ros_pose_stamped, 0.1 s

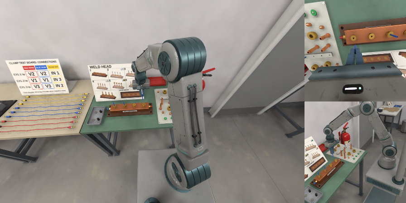R 521 197 147, 0 -1 -100, -2 100 -1, 5. Base. Head -2 50. Camera 1 147 678, 65 -3 -76, -4 -100 0
pose: {position: {x: 0.5210, y: 0.1972, z: 0.1469}, orientation: {x: -0.011, y: 1.000, z: -0.003, w: 0.001}}
gripper: {position: 0.0046}
base: {forward: 0.0000, left: 0.0000, turn_left: 0.000}
head: {pan: -0.043, tilt: 0.866}

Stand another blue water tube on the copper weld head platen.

pose: {position: {x: 0.5059, y: 0.2411, z: 0.1448}, orientation: {x: -0.012, y: 1.000, z: -0.002, w: 0.000}}
gripper: {position: 0.0000}
head: {pan: -0.041, tilt: 0.866}
